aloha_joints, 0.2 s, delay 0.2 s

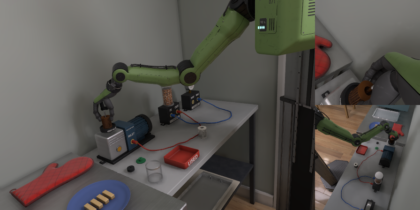R joints 36 21 68 -72 29, 650 -389 195, 0 0 -100, 81 -59 0, 36, tips 15 20 125, 24 71 126, 6 72 126, -10 40 66. Torso joints 800. Base. Camera 696 637 560, -26 -91 -32, -94 31 -13
[0.627, 0.366, 1.185, -1.260, 0.502, 0.38, 0.015, 0.020, 0.125, 0.024, 0.071, 0.126, 0.006, 0.072, 0.126, -0.010, 0.040, 0.066, 0.800, 0.000, 0.000, 0.000]

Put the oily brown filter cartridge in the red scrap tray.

[0.628, 0.365, 1.184, -1.259, 0.502, 0.19, 0.018, 0.056, 0.112, 0.022, 0.054, 0.120, 0.005, 0.055, 0.119, -0.010, 0.040, 0.060, 0.800, 0.000, 0.000, 0.000]
